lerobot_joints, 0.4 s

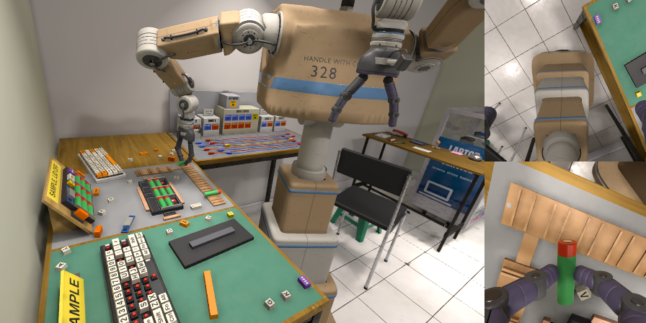R joints -29 77 -111 107 57 -24 24, -164 -475 58, 1 -5 -100, 71 70 -2, 11, tips 0 -13 146, 0 14 146. L joints 120 -13 -91 89 -81 29 -75, 283 -26 380, 0 0 -100, 0 -100 0, 126, tips 0 75 146, 0 -74 147. Torso joints 637. Base. Camera 827 -379 482, -91 14 -38, 10 99 11
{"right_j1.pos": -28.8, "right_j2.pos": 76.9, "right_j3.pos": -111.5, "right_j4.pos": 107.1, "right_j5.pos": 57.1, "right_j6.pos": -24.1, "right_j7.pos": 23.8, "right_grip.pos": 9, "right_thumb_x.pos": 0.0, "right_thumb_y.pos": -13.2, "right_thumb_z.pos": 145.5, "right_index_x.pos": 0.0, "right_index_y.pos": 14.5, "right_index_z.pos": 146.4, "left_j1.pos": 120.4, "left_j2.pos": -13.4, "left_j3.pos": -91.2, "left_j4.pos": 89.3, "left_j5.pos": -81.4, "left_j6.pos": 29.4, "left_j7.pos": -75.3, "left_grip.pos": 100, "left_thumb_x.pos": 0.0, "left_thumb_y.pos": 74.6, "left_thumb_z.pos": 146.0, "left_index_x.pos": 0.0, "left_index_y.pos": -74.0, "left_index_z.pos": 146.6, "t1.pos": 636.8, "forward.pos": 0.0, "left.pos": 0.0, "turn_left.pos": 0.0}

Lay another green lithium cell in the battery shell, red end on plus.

{"right_j1.pos": -20.2, "right_j2.pos": 85.0, "right_j3.pos": -107.3, "right_j4.pos": 113.4, "right_j5.pos": 48.2, "right_j6.pos": -29.5, "right_j7.pos": -20.9, "right_grip.pos": 0, "right_thumb_x.pos": 0.0, "right_thumb_y.pos": 1.1, "right_thumb_z.pos": 139.2, "right_index_x.pos": 0.0, "right_index_y.pos": -7.6, "right_index_z.pos": 136.0, "left_j1.pos": 120.4, "left_j2.pos": -13.4, "left_j3.pos": -91.2, "left_j4.pos": 89.4, "left_j5.pos": -81.4, "left_j6.pos": 29.4, "left_j7.pos": -75.2, "left_grip.pos": 100, "left_thumb_x.pos": 0.0, "left_thumb_y.pos": 74.6, "left_thumb_z.pos": 146.0, "left_index_x.pos": 0.0, "left_index_y.pos": -74.0, "left_index_z.pos": 146.6, "t1.pos": 636.8, "forward.pos": 0.0, "left.pos": 0.0, "turn_left.pos": 0.0}
